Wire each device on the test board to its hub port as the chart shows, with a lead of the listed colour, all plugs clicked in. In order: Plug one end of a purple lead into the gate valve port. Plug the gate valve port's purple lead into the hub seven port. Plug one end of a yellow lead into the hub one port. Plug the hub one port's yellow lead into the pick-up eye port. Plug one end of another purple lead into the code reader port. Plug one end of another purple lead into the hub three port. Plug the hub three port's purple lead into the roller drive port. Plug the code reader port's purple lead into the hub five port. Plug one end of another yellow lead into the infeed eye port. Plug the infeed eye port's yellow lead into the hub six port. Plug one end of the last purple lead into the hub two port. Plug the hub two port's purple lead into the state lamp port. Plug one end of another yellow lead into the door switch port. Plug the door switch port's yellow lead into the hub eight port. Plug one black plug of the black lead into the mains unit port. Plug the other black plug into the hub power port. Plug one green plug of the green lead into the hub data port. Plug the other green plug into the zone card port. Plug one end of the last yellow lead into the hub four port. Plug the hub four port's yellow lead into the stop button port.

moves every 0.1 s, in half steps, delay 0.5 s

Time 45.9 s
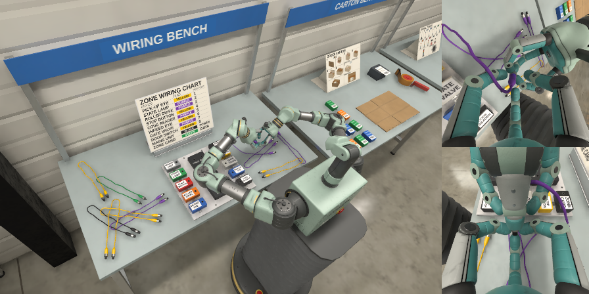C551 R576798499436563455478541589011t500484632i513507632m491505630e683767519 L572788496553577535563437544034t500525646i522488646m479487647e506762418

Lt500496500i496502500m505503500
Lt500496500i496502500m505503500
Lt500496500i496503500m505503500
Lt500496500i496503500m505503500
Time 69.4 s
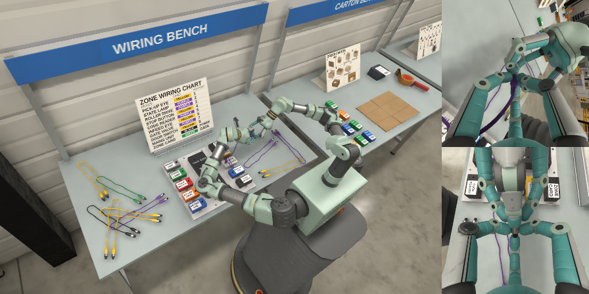C551 R572798512447577463482532593013t500484631i513507631m488505631e673759521 L568791508565557551546418533011t500512647i512493648m487493647e508778414

Lt500484491
Li480511486
hold
hold
hold
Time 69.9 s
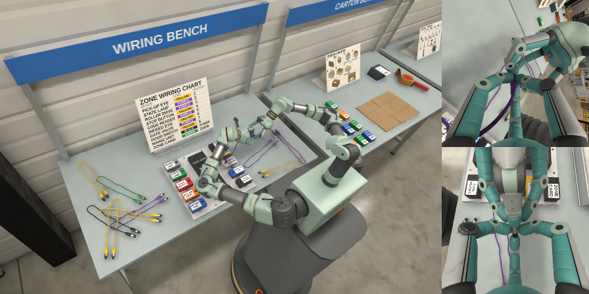C551 R572798512447577463482532593013t500484631i513507631m489506631e673759521 L568791508565557551546418533008t500510646i511494646m489493646e509778414

hold
Rt500504498i496495497m501499500
Rt500501500i499500500m501500500
Rt500498500i501501500m499501500
Rt500497500i502501500m497501500
Rt500496499i503501499m496502499
Rt500495500i505502500m493504500
Ri505503500
Rm496503501
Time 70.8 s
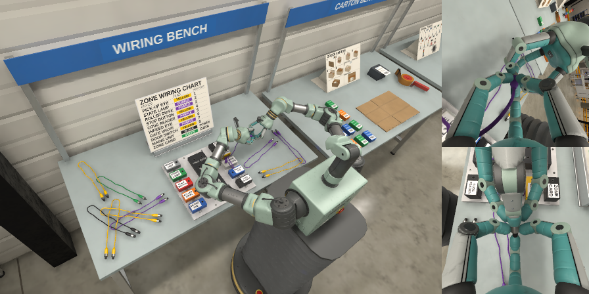C551 R572798512447577463482532593015t500483632i514508632m488506632e673759521 L568791508565557551546418533008t500510646i511494646m489493646e509778414

Rm498502501
Ri501500501
hold
hold
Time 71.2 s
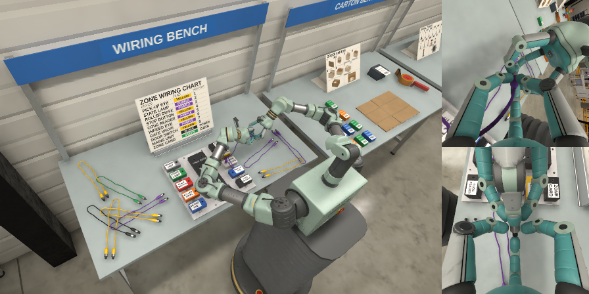C551 R572798512447577463482532593026t500478632i518510632m482510631e673759521 L568791508565557551546418533008t500510646i511494646m489494646e509778414

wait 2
R504496500
R510494504
R521492504504498498500 L495492493
R534490499509494496500 L488486488498500501500
R546494470522482491500t500492501i507504500m492504501 L471482477488492496500
R552502427537468485500t500489505i514509509m485509509 L451478466469478493500
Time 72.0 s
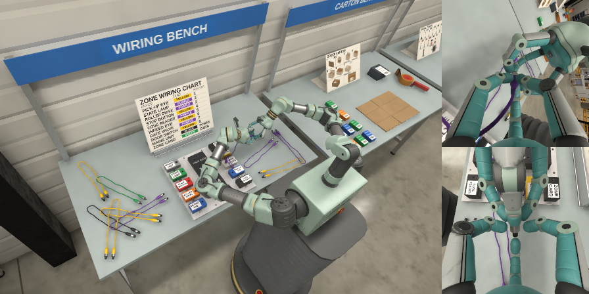C551 R572798512447577463482532593030t500477632i520511633m481511632e673759521 L568791508565557551546418533008t500510646i511494646m489494646e509778414

R551512383551452477500t500483513i515509512m485509513 L431482459448460489500e472460479
R548520355558440472500t500485513i512507511m488507511 L414486455429444486500
R543538348559434465500i507504506m493504506 L405494453417430482500
R540562356557430461500 L401496454412418482500
